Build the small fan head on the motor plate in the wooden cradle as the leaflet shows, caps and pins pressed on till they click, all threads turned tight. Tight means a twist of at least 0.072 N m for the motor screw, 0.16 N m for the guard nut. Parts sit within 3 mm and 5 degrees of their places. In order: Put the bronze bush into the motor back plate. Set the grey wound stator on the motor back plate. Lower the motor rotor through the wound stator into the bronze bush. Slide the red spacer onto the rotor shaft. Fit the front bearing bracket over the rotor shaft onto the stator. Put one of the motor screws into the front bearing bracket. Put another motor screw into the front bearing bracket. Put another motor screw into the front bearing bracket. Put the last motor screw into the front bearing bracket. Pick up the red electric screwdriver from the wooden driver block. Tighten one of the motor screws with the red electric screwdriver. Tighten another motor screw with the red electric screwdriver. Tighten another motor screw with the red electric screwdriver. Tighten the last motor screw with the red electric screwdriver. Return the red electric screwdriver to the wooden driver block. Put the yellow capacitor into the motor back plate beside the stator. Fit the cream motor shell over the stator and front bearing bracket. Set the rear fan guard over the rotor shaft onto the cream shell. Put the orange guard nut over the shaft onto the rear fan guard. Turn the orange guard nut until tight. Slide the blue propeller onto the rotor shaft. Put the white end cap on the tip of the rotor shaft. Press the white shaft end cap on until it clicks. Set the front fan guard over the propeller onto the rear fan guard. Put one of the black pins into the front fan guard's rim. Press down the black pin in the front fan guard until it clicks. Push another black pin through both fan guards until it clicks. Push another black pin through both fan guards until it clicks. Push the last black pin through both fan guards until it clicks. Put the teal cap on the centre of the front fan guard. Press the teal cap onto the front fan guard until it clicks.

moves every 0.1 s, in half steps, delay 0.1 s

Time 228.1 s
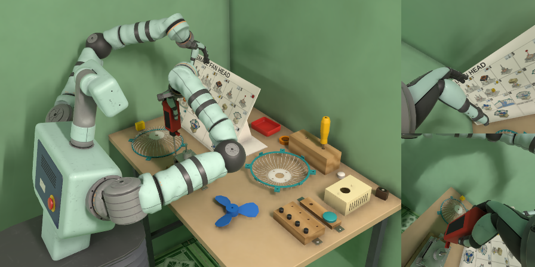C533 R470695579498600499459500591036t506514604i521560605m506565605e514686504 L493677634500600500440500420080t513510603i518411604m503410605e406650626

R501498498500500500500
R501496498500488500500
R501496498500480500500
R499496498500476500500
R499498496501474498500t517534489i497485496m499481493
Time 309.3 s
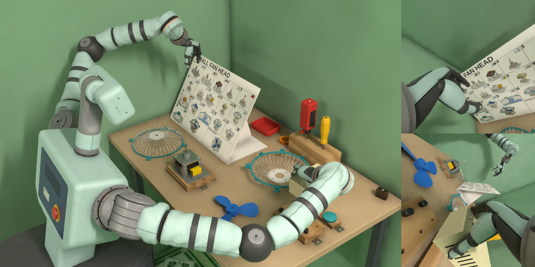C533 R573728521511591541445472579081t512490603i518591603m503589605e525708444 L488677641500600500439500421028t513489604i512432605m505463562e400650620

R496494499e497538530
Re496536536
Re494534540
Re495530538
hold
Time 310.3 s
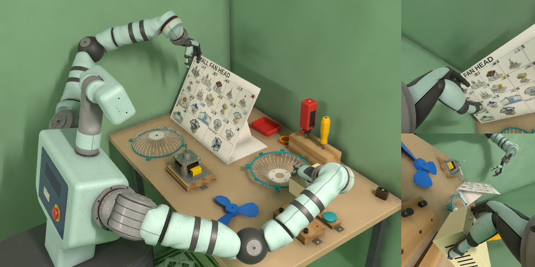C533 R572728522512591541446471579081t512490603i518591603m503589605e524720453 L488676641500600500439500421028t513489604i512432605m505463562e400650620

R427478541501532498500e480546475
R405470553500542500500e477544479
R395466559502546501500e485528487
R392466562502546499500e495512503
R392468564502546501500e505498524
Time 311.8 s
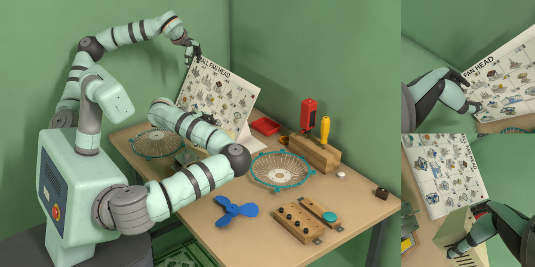C533 R491707571544590498563471572081t513489603i518590603m503588606e511675503 L488677641500600500439500421028t513489604i512432605m505463562e400650620

R415494548502540501500e373384577
R437508536504528501500e403452559
R461526520503516503500e445494538
R484552506501506502500
R496566499
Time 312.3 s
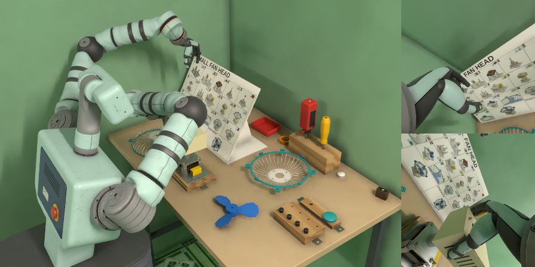C533 R477714579542590488579471554081t512489603i518589604m503587606e488660518 L488677641500600499439500421028t513489604i512432605m505463562e401650620

R499558498e511548518
R497538497e511542512
R497518497e508528507
Re503512503
hold
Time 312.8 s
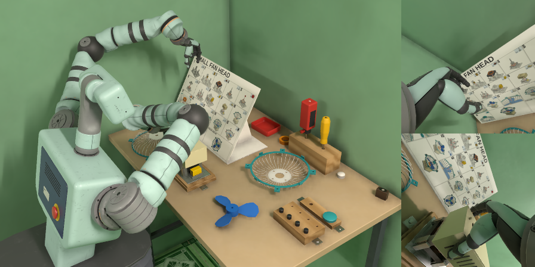C533 R477724580541590489579471554081t512489603i518589604m503587606e489667521 L488677641500600500439500421028t513489604i512432605m505463562e400650619

hold
hold
hold
hold
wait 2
R501498496
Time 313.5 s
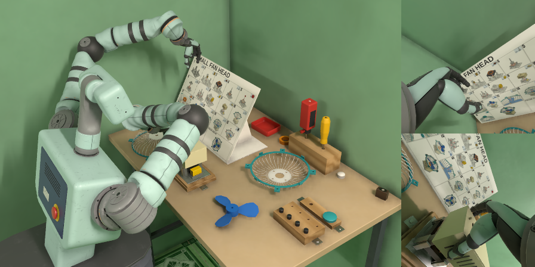C533 R477724580541590489579471554081t512489603i518589604m503587606e490667521 L488677641500600500439500421028t513489604i512432605m505463562e400650620

hold
R501496496
hold
hold
hold
R501496498503500497500
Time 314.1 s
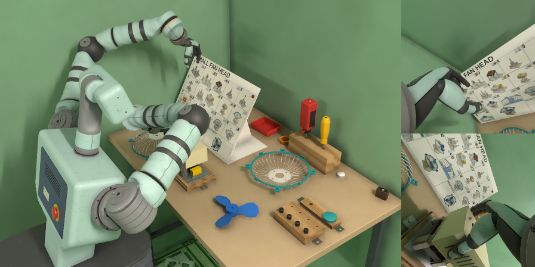C533 R477724579541590489579471554081t512489603i518589604m503587606e490667521 L488677641500600500439500421028t513489604i512432605m505463562e400650620

R504496499506500495500
R503496497505500497500
hold
hold
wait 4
R499500498
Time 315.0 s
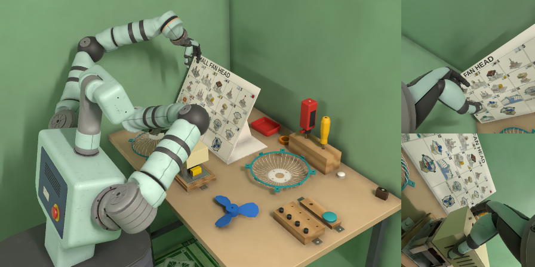C533 R478724580543590491578468554081t512489603i518589604m503587606e490667520 L488677641500600500439500421028t513489604i512432605m505463562e400650620

R498504499500498500500
R498504499
R499504498
R499502496
R499500496
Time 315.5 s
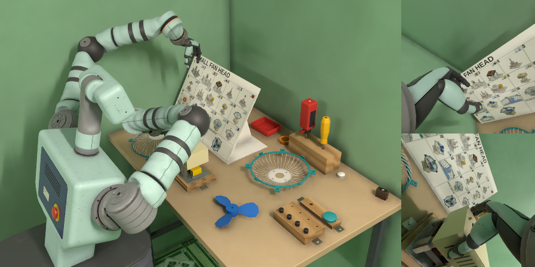C533 R478726580543590492578468554081t512489603i518589604m503587606e490668521 L488677641500600500439500421028t513489604i512432605m505463562e400650620

R501500496
R501502498
R499500498
R499500498
R499500498
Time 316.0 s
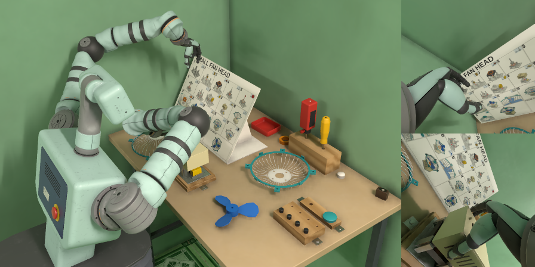C533 R478727580543590492578468554081t512489603i518589604m503587606e490669521 L488677641500600500439500421028t513489604i512432605m505463562e400650620

R499500496
R499500496
R499502498
R499504498
R499504498
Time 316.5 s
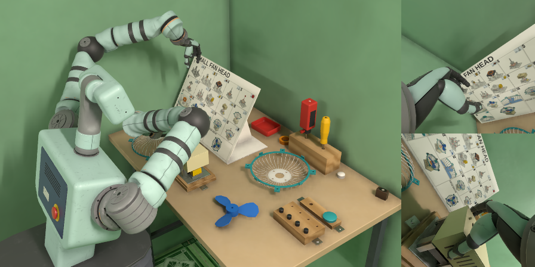C533 R478729580543590492578468554081t512489603i518589604m503587606e490669521 L488677641500600500439500421028t513489604i512432605m505463562e400650620

R499504498
R499504496
R499502496
R499500498
R499502498
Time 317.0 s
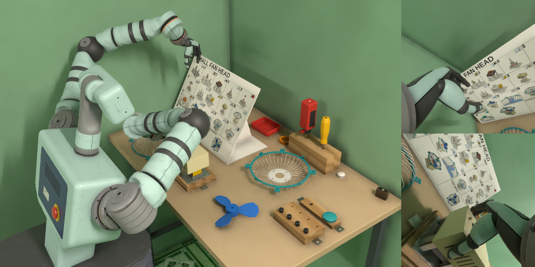C533 R478730580543590492578468554081t512489603i518589604m503587606e490670522 L488677641500600500439500421028t513489604i512432605m505463562e400650620

hold
R499502498
R499506498
R499508496
R499506496
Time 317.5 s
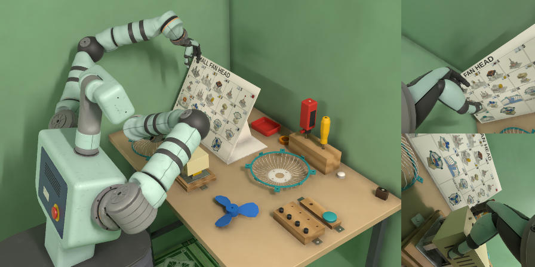C533 R478732580543590492578468554081t512489603i518589604m503587606e490672522 L488677641500600500439500421028t513489604i512432605m505463562e400650620

R499506498e505522504
R499508498e505522504
R499506496
R499502498
R499500498
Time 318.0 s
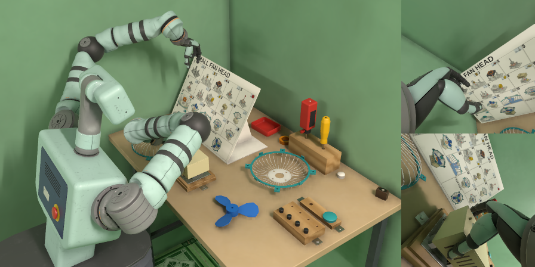C533 R478735580543590492578468554081t512489603i518589604m503587606e490674523 L488677641500600500439500421028t513489604i512432605m505463562e400650620

R499502496
hold
R499500498
R499502498
R499506498
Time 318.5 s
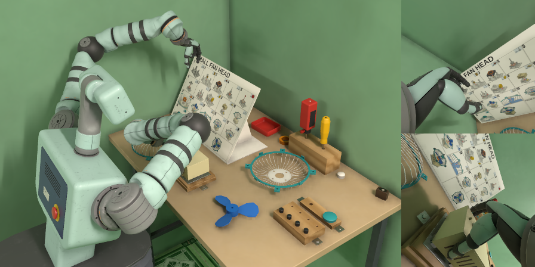C533 R478736580543590492578468554081t512489603i518589604m503587606e490675523 L488677641500600500439500421028t513489604i512432605m505463562e400650620

R499508498
R499508498
R499506498
R499502496
R499500496
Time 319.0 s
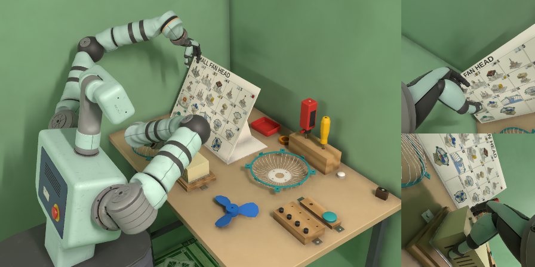C533 R478739580543590492578468554081t512489603i518589604m503587606e490677524 L488677641500600500439500421028t513489604i512432605m505463562e400650620

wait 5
Rt500514503i500490503m500495501
Rt501500500i500499500m500499500
Rt500499500i500501500m500501500
Rt500498499i500501499m500501499
Rt500499500i500501499m500502499
Rt500499500i500501499m500502499
Rt500495497i500507495m500508495
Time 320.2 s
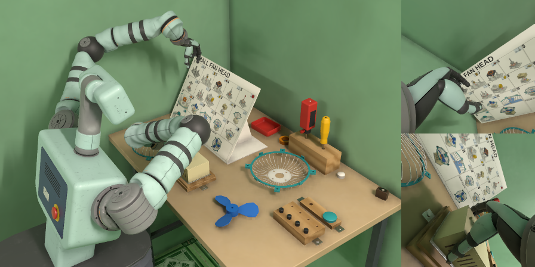C533 R478739580543590492578468554081t512484601i518593602m504591605e490677524 L488677641500600500439500421028t513489604i512432605m505463562e400650620

Rt501493496i500509494m500509494
Rt501495496i500506496m500506496
Rt500501500i500501500m500501500
Rt500503501i500497502m500498501
Rt501503501i500495503m500498501
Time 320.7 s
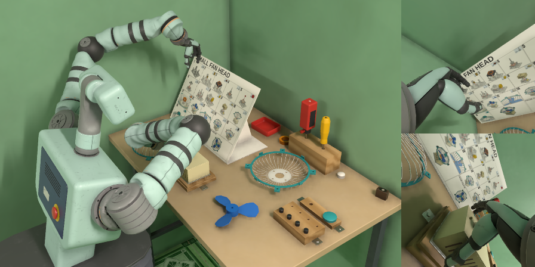C533 R478739580543590492578468554081t513479598i518601597m503599600e490677524 L488677641500600500439500421028t513489604i512432605m505463562e400650620

hold
Rt500501500
hold
hold
hold
R499482498
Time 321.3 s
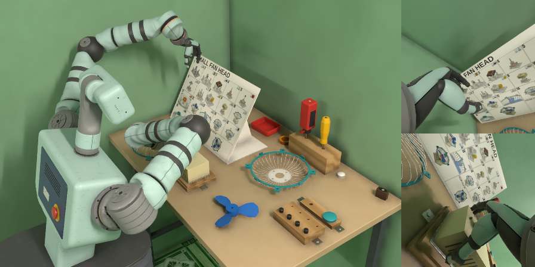C533 R478739580543590492578468554081t513483599i518596600m503597601e490677524 L488677641500600500439500421028t513489604i512432605m505463562e400650620

R499464498
R499444498
R499430498e504466487
R499436496e504470487
R499452496e500482494
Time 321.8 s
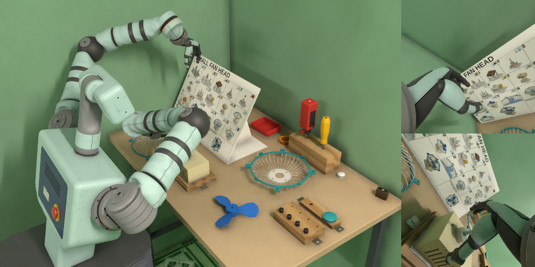C533 R478725580543590492578468554081t513483599i518596600m503597601e490668521 L488677641500600500439500421028t513489604i512432605m505463562e400650620

R501472498
hold
hold
hold
hold
Rt500500501i500499501
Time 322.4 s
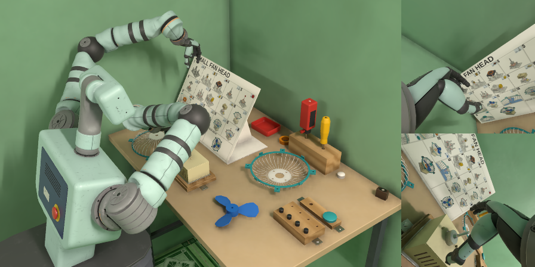C533 R478722580543590492578468554081t513483599i518596600m503597601e490666520 L488677641500600500439500421028t513489604i512432605m505463562e400650620

R499496498t500502502i501497502m501498501
Rt500506504i501493504m501495503
Ri502492504m502494504
Rt500505502i501495502m501495503
Rt500503501i501499501
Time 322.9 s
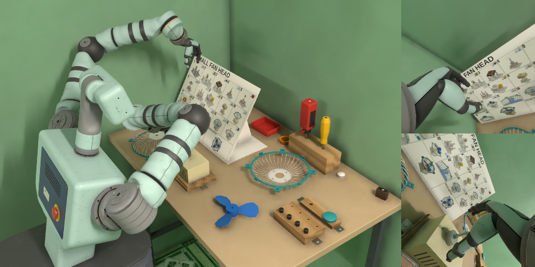C533 R478722580543590492578468554081t513488603i520588604m505591605e490666520 L488677641500600500439500421028t513489604i512432605m505463562e400650620

hold
hold
hold
R501476496t500503501i500497501m500497500e496482493
R504458495t500509503i500498501e493464488
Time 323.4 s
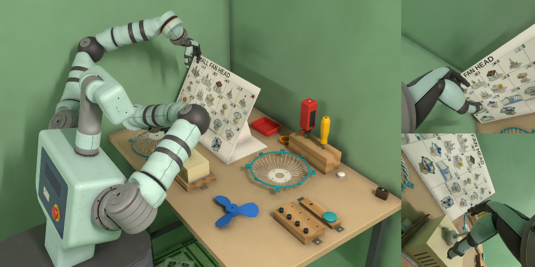C533 R478720580543590492578468554081t513490603i520589604m505589605e490664519 L488677641500600499439500421028t513489604i512432605m505463562e400650620

R509456492499492502500t500519503i499493502m500492501
R517466491496480505500t500507500i500495500m500496500
R529480488492462512500t500507499i500491500m500492500
R537490486491448518500t500504499i500494499m500489500
R544496484491440518500t500509499m500488500
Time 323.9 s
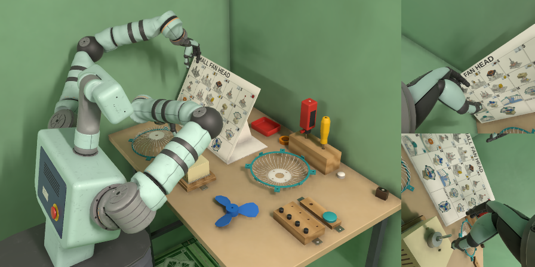C533 R484713578537593498563477575061t513504605i520577606m505579605e505669508 L488677641500600500439500421028t513489604i512432605m505463562e400650620

R547500483489438517500t500511500i500494499m500488500
R549508483487438515500t500510500i500490500m500488500
R551514484486438513500t500504500i500489500m500495500
R551516484483438509500t500502500i500490500m500495500
R551518484481438507500t500502500i500495500m500497500e521560456
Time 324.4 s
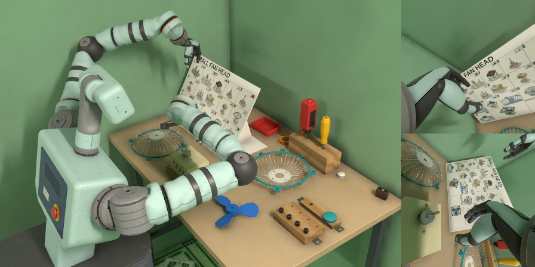C533 R497716574523597502511495599037t513515605i520564606m505565605e522691489 L488677641500600500439500421028t513489604i512432605m505463562e400650620

R548518485480438503500t500507499i500497499m500495499e512550474
R546518486479438500500t501519495i499492498m500490497
R546518486477438500500t500502500i500498500m500498500
R546518484477438500500t500495501i501501501m500502501
R546518484478438498500i501504501
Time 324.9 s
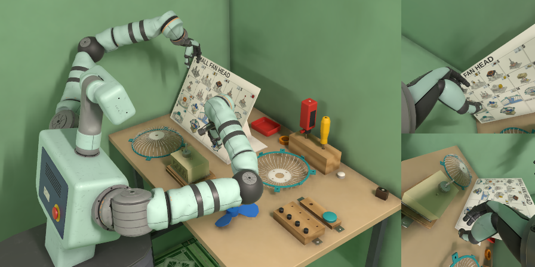C533 R510722571522597495454515588024t513522604i520559605m505559605e523699485 L488677641500600500439500421028t513489604i512432605m505463562e400650620

R546518484478438496500
R544518486481438492500
R542518485483438487500
R542518483484438483500
R543520481487438481500
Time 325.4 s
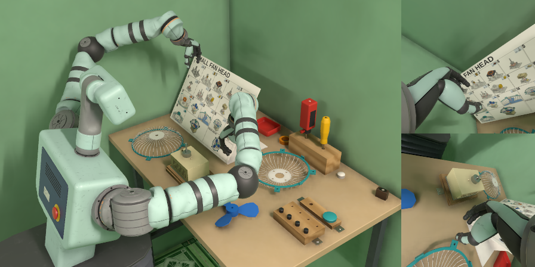C533 R523728567534594494416533543031t513517605i520562606m505561605e521698492 L488677641500600500439500421028t513489604i512432605m505463562e400650620

R543520481487438480500
R542518483487438480500
R536514485487442481500
R525514486488450484500
R518522489493470488500
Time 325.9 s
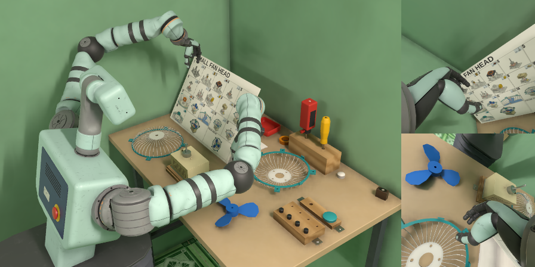C533 R534733564547588506412547493031t513517605i520562606m505561605e519699496 L488677641500600500439500421028t513489604i512432605m505463562e400650620

R515530492
R508520494
hold
hold
hold
hold
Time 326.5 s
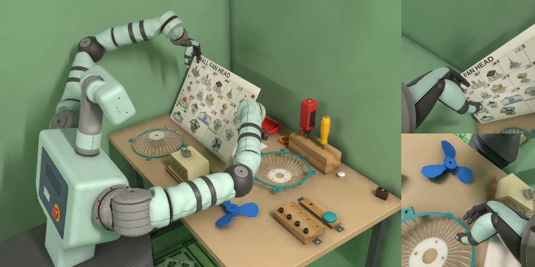C533 R537738563550586508415550485031t513517605i520562606m505561605e518702496 L488677641500600500439500421028t513489604i512432605m505463562e400650620

hold
hold
R499510498
R498524499
R499534498
R499536498501500502500
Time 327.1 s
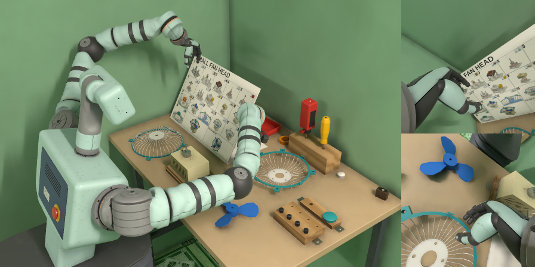C533 R537743563550586508415550485031t513517605i520562606m505561605e518704497 L488677641500600500439500421028t513489604i512432605m505463562e400650620

R499528498
R499518498
R497508497
hold
hold
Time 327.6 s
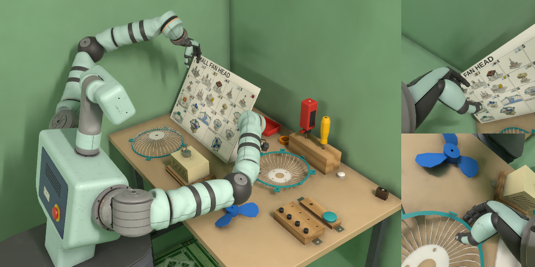C533 R536749563549587509414549485031t513517605i520562606m505561605e517709496 L488677641500600500439500421028t513489604i512432605m505463562e400650620

Rt500504500i500497500m500497500
Rt500506500i500494500m500495500
Rt500506500m500495500
Rt500505500i500494500m500495500
Rt500504500i500494500m500495500
Rt500504500i500494500m500495500
